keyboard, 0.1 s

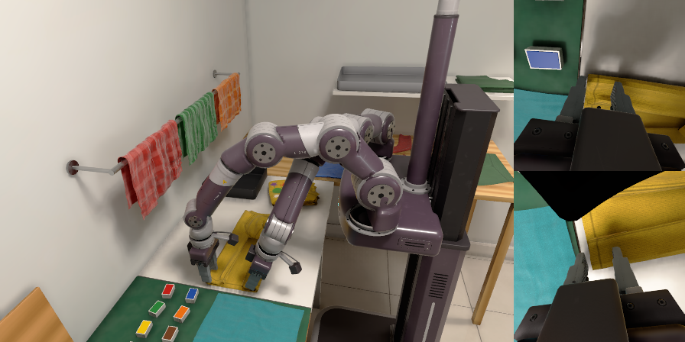R -48 765 765, -34 93 16, 28 -7 96, 38. L -178 769 801, 3 100 6, 28 -7 96, 38. Base. Camera 1565, -2 48 88, 100 5 0

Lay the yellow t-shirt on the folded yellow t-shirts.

R> f5 L> f5 w1
